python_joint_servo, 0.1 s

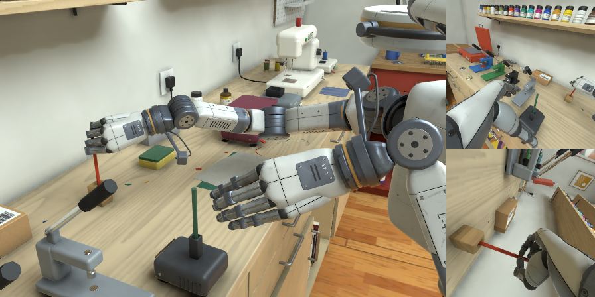R joints 59 50 -40 75 36 -34 -48, 679 -391 1044, 71 -63 -33, 68 73 7, 0, tips 17 35 106, 19 54 108, 7 43 68, -10 41 61, -22 40 55. L joints 57 28 -24 124 48 -91 82, 467 28 1114, 20 -73 -66, -98 -18 -10, 96, tips 15 12 123, 21 -106 124, 4 -106 125, -13 -107 122, -28 -104 102. Torso joints 524. Camera 683 493 1407, -31 -86 -40, -94 34 0
right.servo_j([1.035, 0.877, -0.701, 1.308, 0.626, -0.597, -0.831])
right.gripper.move(0.000)
right.move_thumb(0.017, 0.035, 0.106)
right.move_index(0.019, 0.054, 0.108)
right.move_middle(0.007, 0.043, 0.068)
right.move_ring(-0.010, 0.041, 0.061)
right.move_little(-0.022, 0.040, 0.055)
left.servo_j([1.000, 0.486, -0.426, 2.171, 0.846, -1.592, 1.427])
left.gripper.move(0.096)
left.move_thumb(0.015, 0.012, 0.123)
left.move_index(0.021, -0.106, 0.124)
left.move_middle(0.004, -0.106, 0.125)
left.move_ring(-0.013, -0.107, 0.122)
left.move_little(-0.028, -0.104, 0.102)
torso.move(0.524)

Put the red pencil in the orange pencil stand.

right.servo_j([1.022, 0.874, -0.700, 1.303, 0.618, -0.584, -0.826])
right.move_thumb(0.017, 0.037, 0.105)
right.move_index(0.019, 0.052, 0.107)
right.move_little(-0.021, 0.040, 0.056)
